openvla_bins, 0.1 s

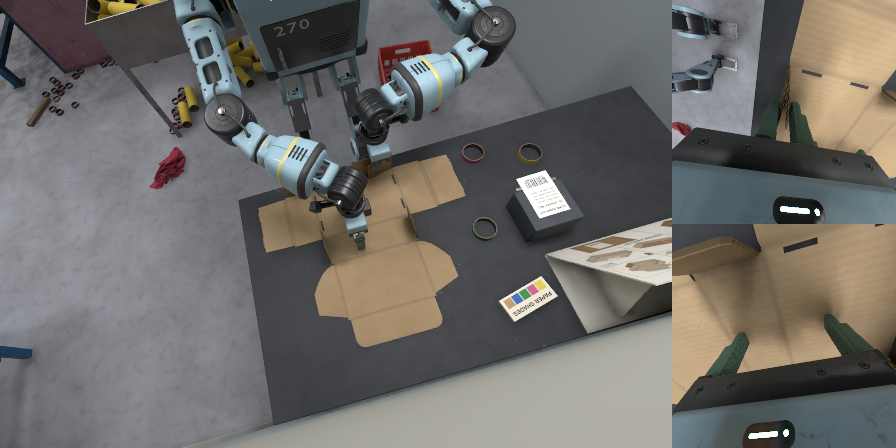R 51 9 961, 13 41 90, -24 -87 43, 105. L 108 -166 988, 12 42 90, 25 87 -43, 16. Base. Camera 1692, -12 -41 -90

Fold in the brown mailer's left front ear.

128 128 128 128 128 128 245 128 128 128 128 128 128 36 128 128 128
